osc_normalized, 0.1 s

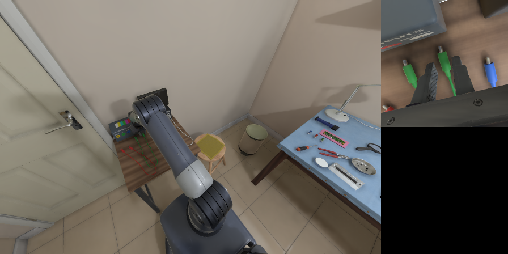R 698 78 30, 25 0 -97, -1 -100 0, 24. Base. Camera 9 111 743, 57 -37 -73, -54 -84 0

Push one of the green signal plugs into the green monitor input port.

[0.005, -0.003, -0.031, 0.000, 0.000, 0.000, 0.57, 0.000, 0.000, 0.000]
